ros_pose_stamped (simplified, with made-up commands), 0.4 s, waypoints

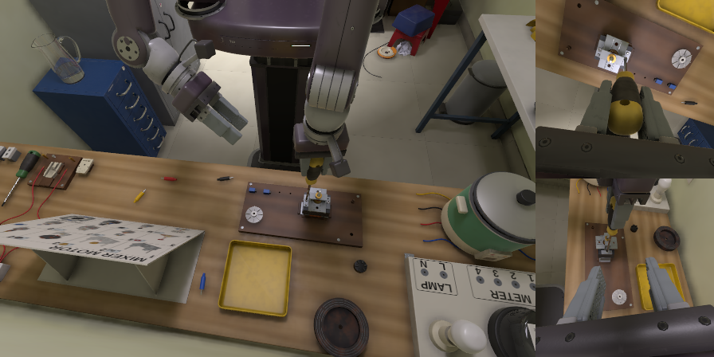R 398 -38 324, 25 75 -62, 92 1 38, 50. L 419 127 240, 0 0 -100, 18 -98 0, 33. Base. Camera 739 89 738, -49 -10 -87, -14 99 -4
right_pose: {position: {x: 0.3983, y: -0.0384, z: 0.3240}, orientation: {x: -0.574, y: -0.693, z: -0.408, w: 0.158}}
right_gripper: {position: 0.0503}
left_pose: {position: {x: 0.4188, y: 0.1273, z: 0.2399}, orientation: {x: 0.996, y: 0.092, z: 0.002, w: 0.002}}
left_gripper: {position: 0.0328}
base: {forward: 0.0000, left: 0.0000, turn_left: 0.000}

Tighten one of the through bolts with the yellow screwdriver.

right_pose: {position: {x: 0.3984, y: -0.0386, z: 0.3240}, orientation: {x: -0.574, y: -0.693, z: -0.408, w: 0.158}}
left_pose: {position: {x: 0.4179, y: 0.1274, z: 0.2372}, orientation: {x: 0.999, y: 0.041, z: 0.005, w: 0.001}}
left_gripper: {position: 0.0001}
base: {forward: 0.0000, left: 0.0001, turn_left: 0.000}
